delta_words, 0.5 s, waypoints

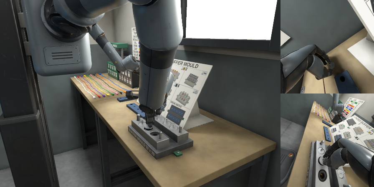R 27 326 668, -3 100 8, -1 -8 100, 1, tips 17 37 124, 24 56 126, 6 53 124, -13 41 60. L 47 363 1262, 10 100 1, -87 9 -49, 22, tips 17 -27 123, 25 -65 125, 6 -66 125, -13 -40 67. Base. Camera 409, -1 30 95, 100 3 0

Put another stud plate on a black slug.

R down 9 away 2 close 1t502506499i499494498m500500500r500500499 L right 8 down 5 away 7 close 6t500497501i500501500m500503500r500500500 B500500500
